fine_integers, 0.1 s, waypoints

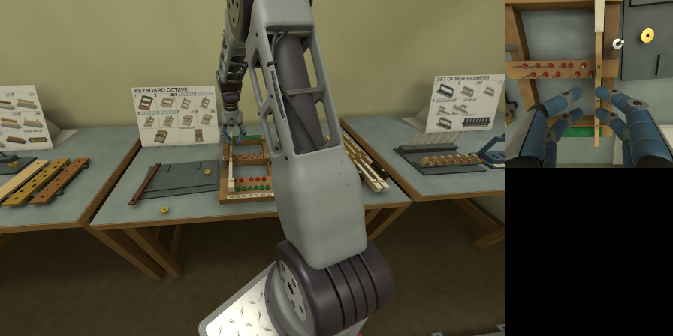R 878 -169 113, 0 0 -100, 49 87 0, 19, tips 18 -17 146, 18 17 147, -18 17 146, -18 -17 147. Base. Head -35 43. Camera 289 142 542, 60 -42 -68, -58 -82 0
87817,-16892,11266,-8027,-30359,42,1853,1846,-1711,14608,1842,1742,14668,-1842,1699,14628,-1842,-1732,14655,0,0,0,-6140,7423

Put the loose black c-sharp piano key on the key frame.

83353,-19737,12028,-8191,-30361,84,533,1846,-1351,14510,1842,1121,14465,-1842,1073,14379,-1842,-1119,14452,15,14,0,-6099,7443
